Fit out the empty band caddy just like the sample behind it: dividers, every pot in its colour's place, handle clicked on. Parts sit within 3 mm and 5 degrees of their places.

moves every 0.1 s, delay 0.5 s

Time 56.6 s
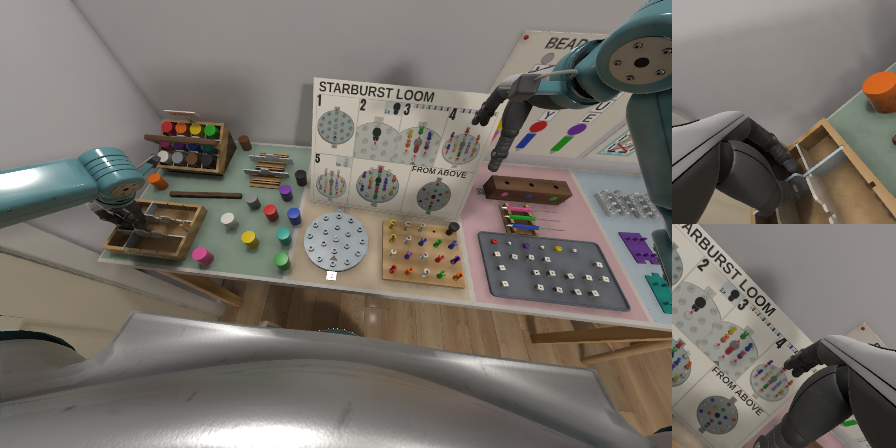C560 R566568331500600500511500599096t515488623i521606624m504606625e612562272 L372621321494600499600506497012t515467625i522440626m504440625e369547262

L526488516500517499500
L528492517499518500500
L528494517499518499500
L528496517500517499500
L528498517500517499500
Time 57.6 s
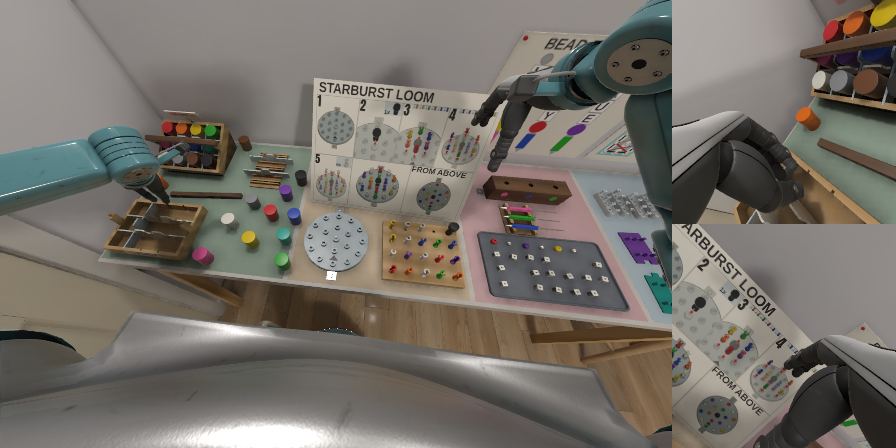C560 R566568331500600500511500599096t515488623i521606624m504606625e612562272 L393612334495600500588504452013t515467624i522439626m504439625e371547268

L528501517500518499500e508503513
L528501517500518499500e507501512
L528501517500518499500
L527501517500518499500
L527501516500518499500
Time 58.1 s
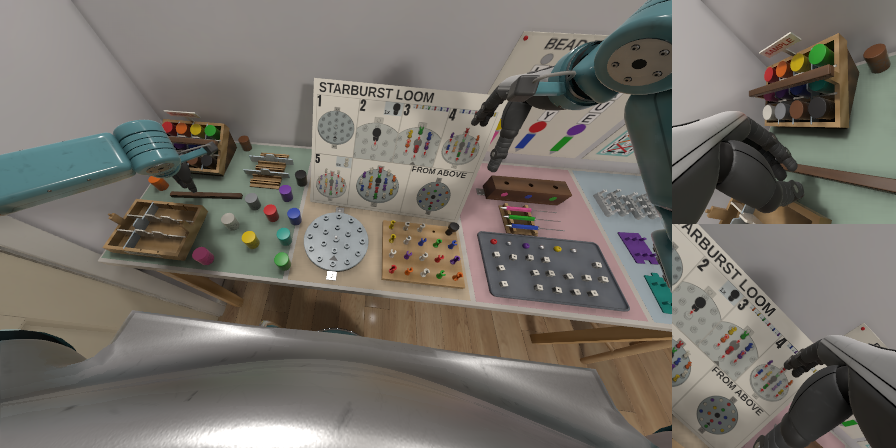C560 R566568331500600500511500599096t515488623i521606624m504606625e612562272 L409612343497600500567502426013t515467624i522439626m504439625e375551274

L527501516500517499500
L526502516500517499500
L526502516500517499500
L526503515500516499500
L526503515500516499500
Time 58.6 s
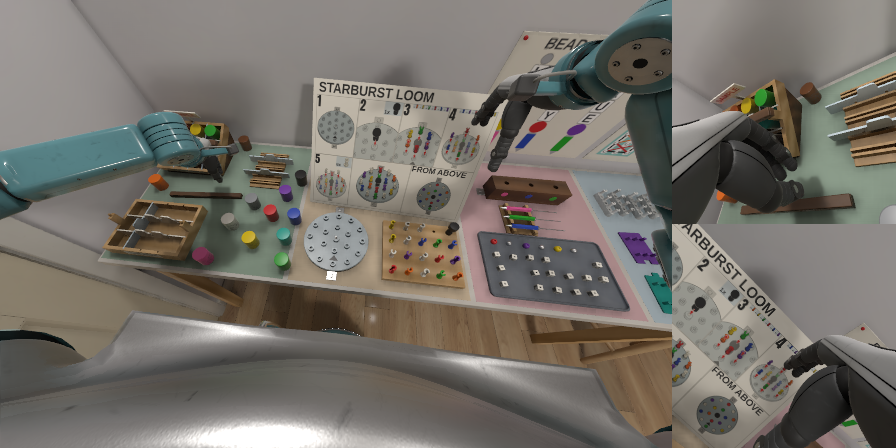C560 R566568331500600500511500599096t515488623i521606624m504606625e612562272 L424612352498600500538501407013t515467624i522439626m504439625e380552281

L524504515500516499500
L523505514500514500500
L518506511500511500500e511500511
L513507508500508499500
L506505504
